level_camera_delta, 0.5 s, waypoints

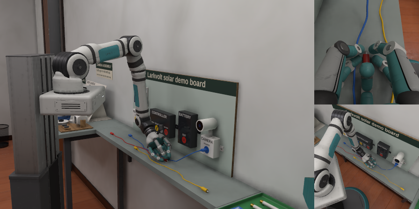R 47 548 1433, 47 59 -66, -76 65 5, 24, tips 0 -20 147, 19 -6 146, 11 15 147, 13 -17 93, -17 -5 147. Base. Camera 567, 0 19 98, 100 -1 0

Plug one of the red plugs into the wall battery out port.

R492506511500500500499i500500500m500500500r500500500l500500500 B500500500
